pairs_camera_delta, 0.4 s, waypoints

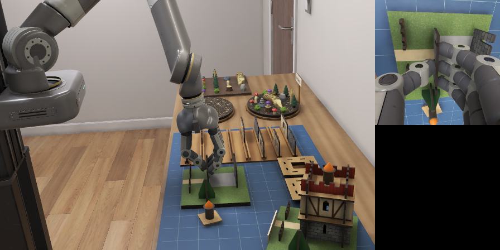R 55 105 1195, 22 90 37, 98 -19 -12, 0, tips 0 -13 175, 30 8 178, 0 8 178, -30 9 177. Base. Camera 624, -8 -93 -37

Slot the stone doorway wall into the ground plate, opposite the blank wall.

position x=+3 y=+2 z=+1 rotation rx=-0.2 ry=-1.1 rz=+2.7 grip=+1 thumb thumb_x=+0 thumb_y=+18 thumb_z=-8 index index_x=+0 index_y=-9 index_z=-4 middle middle_x=+0 middle_y=-11 middle_z=-5 ring ring_x=+0 ring_y=-8 ring_z=-4 | base forward=+0 left=+0 turn_left=+0.0
